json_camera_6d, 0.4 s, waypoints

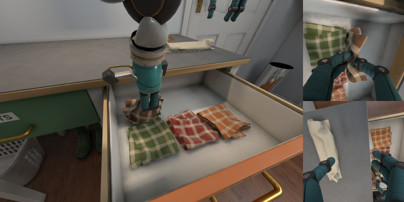R 225 -285 354, -1 76 65, 19 64 -74, 84, tips 0 -51 146, 12 50 146, -12 50 146. L -20 4 315, -9 56 83, -30 -81 51, 0, tips 0 3 142, 12 -9 146, -12 -7 145. Base. Head -18 40. Camera 322, 0 -77 -64
{"right": {"position": [0.225, -0.285, 0.354], "rotation": [0.981, -0.119, 0.153, 0.194, 0.639, -0.744], "gripper": 0.084, "thumb": [0.000, -0.051, 0.146], "index": [0.012, 0.050, 0.146], "middle": [-0.012, 0.050, 0.146]}, "left": {"position": [-0.020, 0.004, 0.315], "rotation": [-0.951, 0.200, -0.237, -0.297, -0.807, 0.511], "gripper": 0.000, "thumb": [0.000, 0.003, 0.142], "index": [0.012, -0.009, 0.146], "middle": [-0.012, -0.007, 0.145]}, "base": [0.000, 0.000, 0.000], "head": [-0.315, 0.700]}

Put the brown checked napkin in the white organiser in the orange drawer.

{"right": {"position": [0.226, -0.286, 0.354], "rotation": [0.981, -0.119, 0.153, 0.194, 0.639, -0.744], "gripper": 0.083, "thumb": [0.000, -0.051, 0.146], "index": [0.012, 0.050, 0.147], "middle": [-0.012, 0.049, 0.146]}, "left": {"position": [-0.003, 0.070, 0.306], "rotation": [-0.951, 0.201, -0.235, -0.299, -0.793, 0.531], "gripper": 0.000, "thumb": [0.000, -0.012, 0.133], "index": [0.012, 0.009, 0.137], "middle": [-0.012, 0.008, 0.137]}, "base": [0.000, 0.000, 0.000], "head": [-0.313, 0.698]}
